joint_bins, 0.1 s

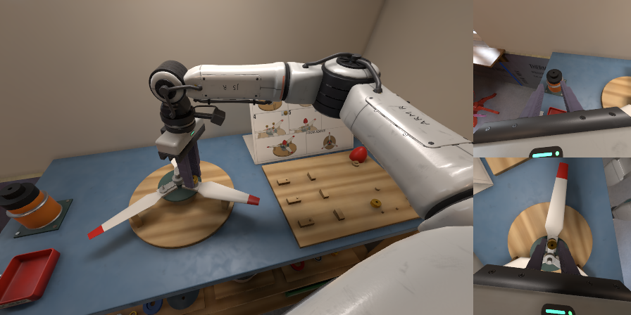R joints 95 24 -93 85 -85 89 -165, 506 -96 108, 0 0 -100, -71 70 0, 32. L joints 96 69 -85 127 -126 77 68, 542 303 225, 74 9 -67, 12 -99 0, 43. Torso joints 377. Base. Head -28 42. Camera 144 -39 493, 66 -35 -67, -47 -88 0

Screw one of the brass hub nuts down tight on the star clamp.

128 128 128 128 128 128 127 0 128 128 128 128 128 128 128 86 128 128 128 128 128 128
